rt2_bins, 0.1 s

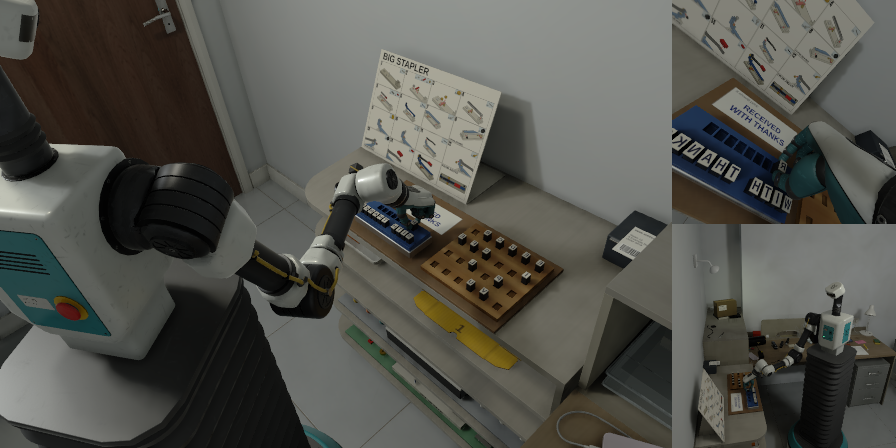R 535 -357 64, 0 0 -100, 81 -59 0, 4, tips 15 33 124, 15 61 125, 7 44 69, -10 41 62, -21 40 56. Base. Camera -411 -565 965, 68 30 -67, 26 -95 -15

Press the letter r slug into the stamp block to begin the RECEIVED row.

0 128 128 126 128 128 128 255 128 132 127 129 124 127 128 128 127 128 128 127 128 128 128 128 128 128
